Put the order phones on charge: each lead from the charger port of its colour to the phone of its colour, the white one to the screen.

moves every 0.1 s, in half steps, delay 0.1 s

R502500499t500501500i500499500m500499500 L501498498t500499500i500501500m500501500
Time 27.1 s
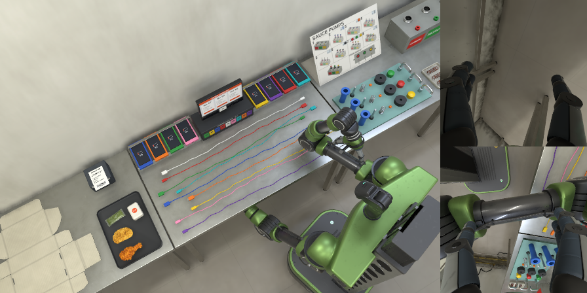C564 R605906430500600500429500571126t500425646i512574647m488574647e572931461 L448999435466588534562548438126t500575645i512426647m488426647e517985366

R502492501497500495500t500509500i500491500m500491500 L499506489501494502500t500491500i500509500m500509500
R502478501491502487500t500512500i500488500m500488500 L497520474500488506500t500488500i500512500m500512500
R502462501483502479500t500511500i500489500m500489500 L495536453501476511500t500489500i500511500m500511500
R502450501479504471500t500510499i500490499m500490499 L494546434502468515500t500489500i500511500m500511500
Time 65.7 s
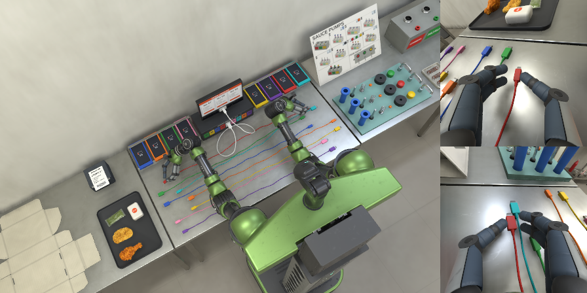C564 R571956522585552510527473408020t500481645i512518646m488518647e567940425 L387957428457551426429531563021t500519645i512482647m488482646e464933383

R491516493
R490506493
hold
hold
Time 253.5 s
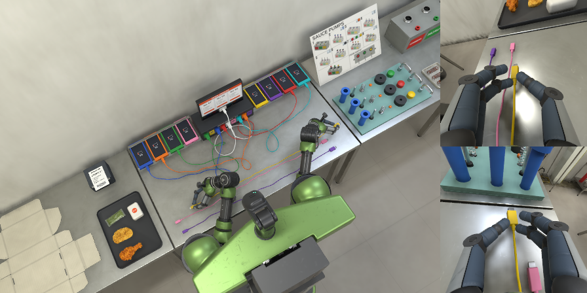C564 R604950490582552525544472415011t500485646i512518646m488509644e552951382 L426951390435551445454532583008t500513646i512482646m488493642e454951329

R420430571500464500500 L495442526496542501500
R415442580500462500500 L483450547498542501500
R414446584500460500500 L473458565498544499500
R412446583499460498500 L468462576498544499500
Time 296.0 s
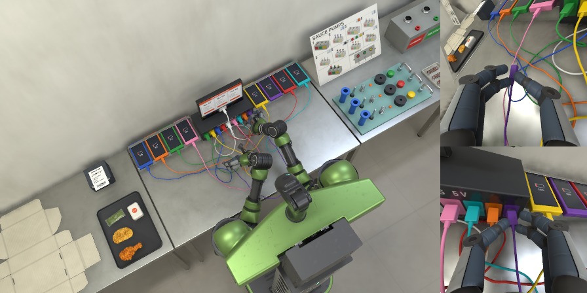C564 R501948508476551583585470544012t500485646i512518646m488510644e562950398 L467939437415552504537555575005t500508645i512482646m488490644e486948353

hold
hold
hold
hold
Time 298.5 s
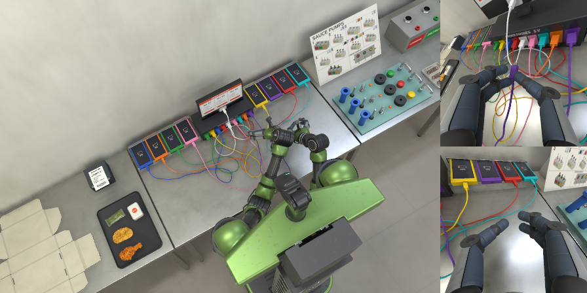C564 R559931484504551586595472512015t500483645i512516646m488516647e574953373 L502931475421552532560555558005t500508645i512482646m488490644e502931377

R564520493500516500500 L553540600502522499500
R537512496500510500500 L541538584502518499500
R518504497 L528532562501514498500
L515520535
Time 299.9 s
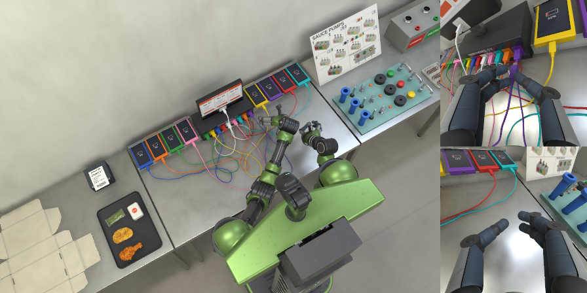C564 R573935483514552584596472502015t500483645i512516646m488516647e573953367 L514939498428553544569554548005t500508645i512482646m488490644e507919388

B500499500
B501492500
B502480500
B504466500
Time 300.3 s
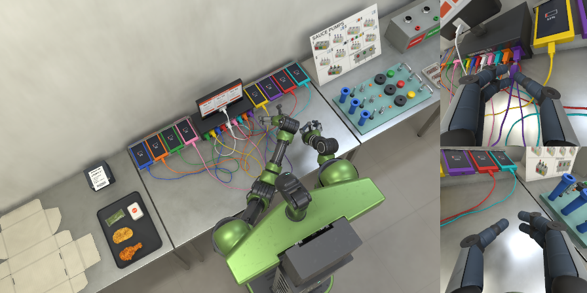C564 R574935483514552584596472502015t500483645i512516646m488516647e574953368 L515939498428553544569554548005t500508645i512482646m488490644e508919389

B505455499
L508502502499500502500 B505448499
B505447499
B505452500
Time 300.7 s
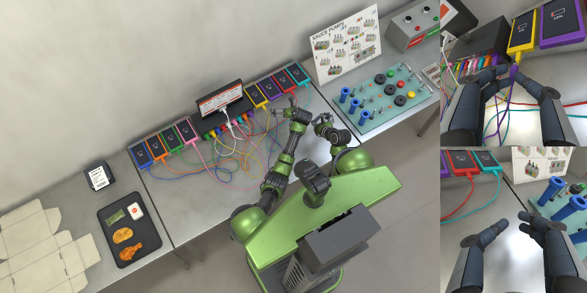C564 R592935495514552584596472502015t500483645i512516646m488516647e589953378 L533940510428553544569555548005t500508645i512482646m488490644e523919399

B504460500
R493496494 B503471499
B502485499
hold
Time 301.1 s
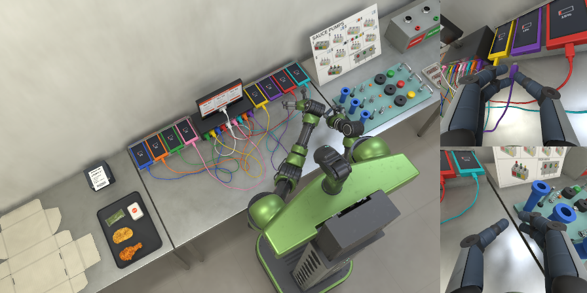C564 R605935504514552584596473501015t500483645i512516646m488516647e604953388 L547940519427553544569555547005t500508645i512482646m488490644e538920409

hold
hold
hold
hold
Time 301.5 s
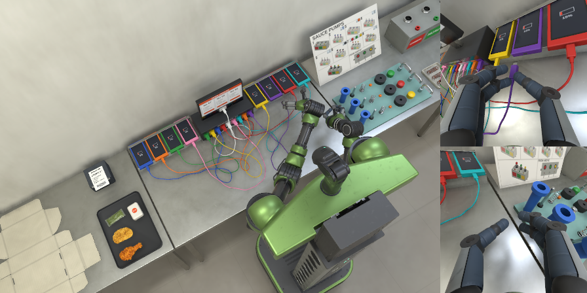C564 R604935503514552584596472501015t500483645i512516646m488516647e605953388 L545939519428553545569554548005t500508645i512482646m488490644e539920409

hold
hold
hold
hold
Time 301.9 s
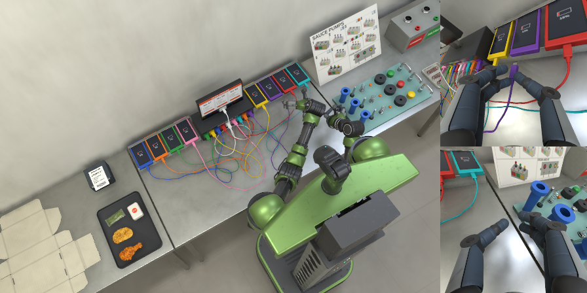C564 R605935504514552584596472501015t500483645i512516646m488516647e605953389 L546939519428553545569555548005t500508645i512482646m488490644e539919409

L499498498
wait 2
L493508509
L488520520
L484530529
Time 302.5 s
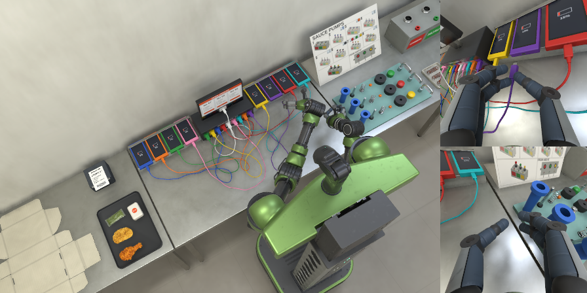C564 R605935504514552584596472501015t500483645i512516646m488516647e605953389 L546940520428553545569555548005t500508645i512482646m488490644e539919410

L483534531
L484530527
L486524521
L490516512
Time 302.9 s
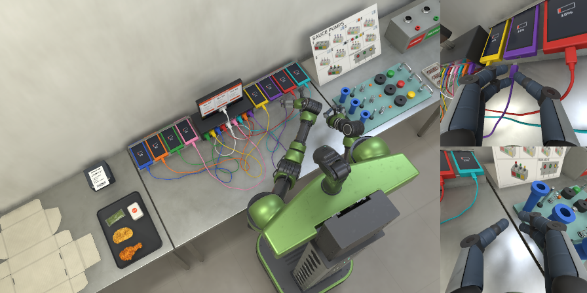C564 R605935504514552584596472501015t500483645i512516646m488516647e605953389 L543946525427553544569555548005t500508645i512482646m488490644e538916413

hold
hold
hold
L493498502
L488498505502502499500
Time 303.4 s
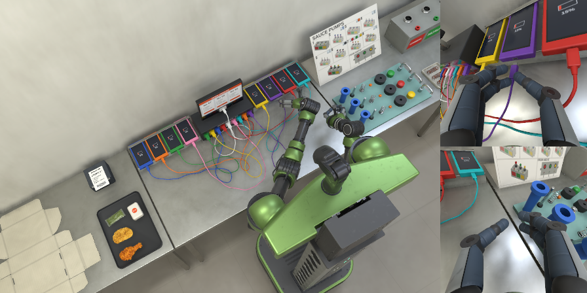C564 R605935504514552584596472501015t500483645i512516646m488516647e605953389 L542948527428553544569555548005t500508645i512482646m488490644e537915414

L487498509
L492498508500502500500
L495496505
L495496503
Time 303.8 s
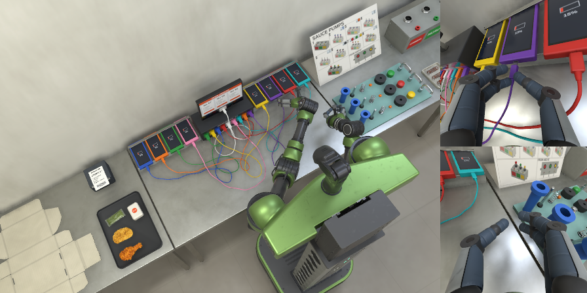C564 R605935504514552584596472501015t500483645i512516646m488516647e605953389 L540948529428553545570554547005t500508645i512482646m488490644e536915415

hold
L495500503
L493500502
L491500504
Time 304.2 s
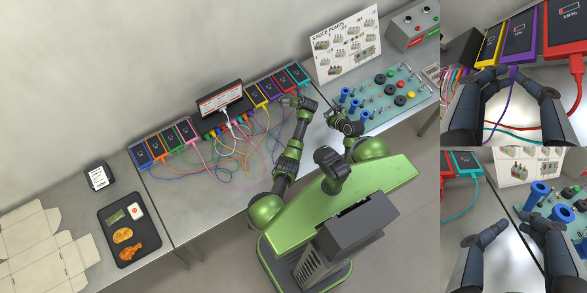C564 R605935504514552584596472501015t500483645i512516646m488516647e605953389 L540948529428553545570555547005t500508645i512482646m488490644e536914415

hold
hold
hold
L490498507
L487500511
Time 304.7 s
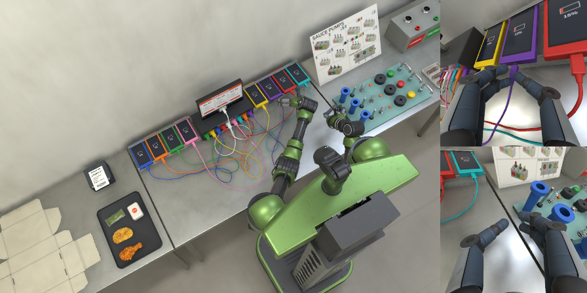C564 R605935504514552584596472501015t500483645i512516646m488516647e605953389 L540948529428553545570555547005t500508645i512482646m488490644e536914415

L484500512
L484500514
hold
L487498511
